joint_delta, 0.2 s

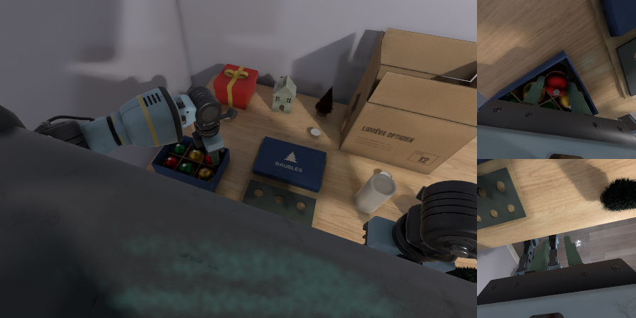R joints 70 50 -82 136 -112 94 -96, 275 -186 949, 0 -1 -100, 0 -100 1, 30. L joints 55 39 -62 86 58 -85 -4, 466 259 831, 1 -1 -100, -71 -71 0, 46. Torso joints 515. Base. Head 21 54. Camera 83 26 1430, 54 20 -81, 35 -94 0

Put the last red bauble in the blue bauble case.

L497498499495497505498499 B500500500 E500500
